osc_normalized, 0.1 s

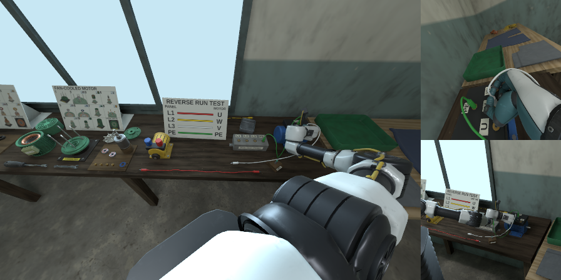R 252 -809 968, 54 -63 -55, -76 -65 1, 0, tips 19 37 104, 20 53 106, 7 44 63, -10 42 57, -22 41 51. Base. Head -33 49. Camera 55 -45 1527, 55 -35 -76, -54 -84 0

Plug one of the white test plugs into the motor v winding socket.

[0.000, 0.000, 0.000, 0.000, 0.000, 0.000, 0.92, -0.003, -0.028, 0.012, -0.006, 0.035, 0.006, -0.003, 0.004, 0.019, 0.000, -0.002, 0.018, 0.003, -0.005, 0.018, 0.000, 0.000, 0.000, 0.000, 0.000]
